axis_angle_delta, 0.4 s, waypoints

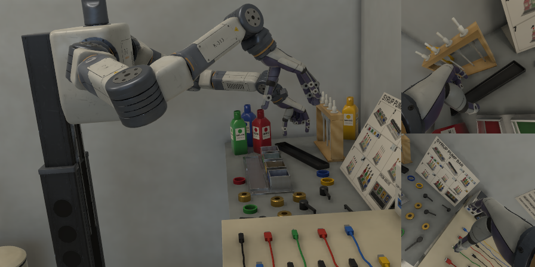R 560 -280 352, 0 0 -100, 98 17 0, 96, tips 15 -12 123, 21 106 124, 4 106 125, -13 107 122, -28 104 102. L 669 328 109, -1 0 -100, -95 -31 1, 51, tips 15 -1 124, 16 -92 125, 6 -43 74, -10 -40 66, -21 -39 59. Base. Camera 405 -1388 587, -6 96 -26, 100 3 -9

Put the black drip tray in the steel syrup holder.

right position: 0.0 0.0 0.0; thumb: 0.0 0.0 0.0; index: 0.0 0.0 0.0; middle: 0.0 0.0 0.0; ring: 0.0 0.0 0.0; little: 0.0 0.0 0.0
left position: 1.5 0.9 -5.3; rotation: 0.07 -0.12 0.99 2.3; gripper: 5.1; index: 0.0 0.0 0.0; middle: 0.0 0.0 0.0; ring: 0.0 0.0 0.0; little: 0.0 0.0 0.0
base: 0.0 0.0 0.0
